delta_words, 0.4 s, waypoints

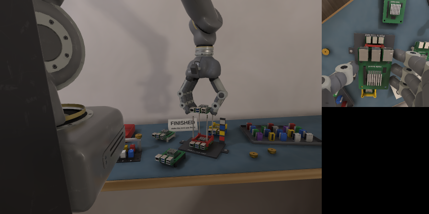R 138 150 615, -3 100 2, -84 -4 54, 60, tips 0 -44 175, 30 40 178, 0 40 178, -30 40 178. Base. Camera 310, -1 23 97, 100 4 0

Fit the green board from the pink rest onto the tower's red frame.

R left 1 down 6 near 1 tipaway 0 close 15t500506499i500496499m500497499r500496499 B500500500
